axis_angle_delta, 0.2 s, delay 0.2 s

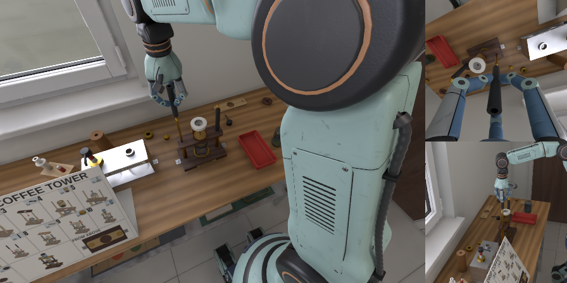R 467 128 344, 0 -2 -100, 77 64 -1, 12, tips 0 -14 146, 12 7 145, -12 7 145. Base. Camera 40 181 713, 53 -23 -81, -40 -92 0

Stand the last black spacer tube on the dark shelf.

position: 0.0 0.0 -0.8; gripper: 0.0; thumb: 0.0 1.1 -0.5; index: -1.3 -0.7 -0.7; middle: 1.4 -0.8 -0.8
base: 0.0 0.0 0.0
